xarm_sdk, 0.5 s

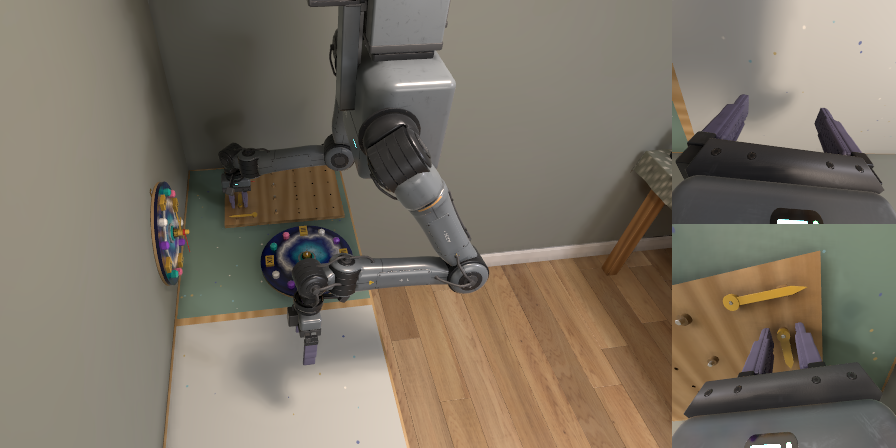R 409 -326 36, 0 0 -100, 100 -1 0, 33. L 246 349 171, 9 18 -98, -7 98 18, 94. Base. Camera 296 986 1233, -13 -69 -71, -99 15 3
right.set_servo_cartesian([408.5, -325.6, 36.1, 179.9, 0.2, 89.4])
right.set_gripper_position(296)
left.set_servo_cartesian([245.7, 348.5, 171.0, 169.8, 5.9, -176.7])
left.set_gripper_position(850)
base.move(0.0, 0.0, 0.0)

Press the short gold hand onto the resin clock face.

right.set_servo_cartesian([408.1, -325.7, 36.0, 179.9, 0.2, 89.3])
right.set_gripper_position(26)
left.set_servo_cartesian([245.7, 348.4, 171.0, 169.8, 5.9, -176.7])
